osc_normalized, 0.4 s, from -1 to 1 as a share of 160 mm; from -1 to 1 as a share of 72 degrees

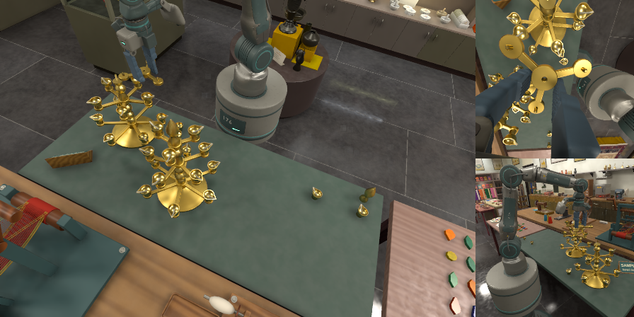R 445 -154 357, -8 2 -100, -99 7 9, 41. Base. Camera 921 423 878, -53 -25 -81, -54 84 9

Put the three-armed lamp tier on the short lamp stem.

[0.105, -0.601, -0.140, 0.005, -0.003, -0.135, 0.97, 0.000, 0.000, 0.000]
